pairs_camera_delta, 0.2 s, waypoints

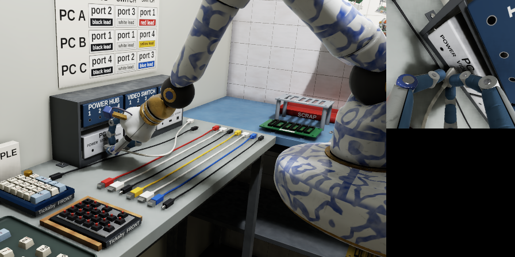R -202 42 982, -67 49 56, 21 -60 77, 11, tips 0 -18 146, 5 3 139, -15 8 146. Base. Camera 383, 6 -95 -29

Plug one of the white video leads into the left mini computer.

position x=-3 y=+0 z=+2 rotation rx=+0.1 ry=+0.0 rz=+0.2 grip=-11 thumb thumb_x=+0 thumb_y=+19 thumb_z=-11 index index_x=-7 index_y=-4 index_z=-4 middle middle_x=+21 middle_y=-19 middle_z=-16 | base forward=+0 left=+0 turn_left=+0.0
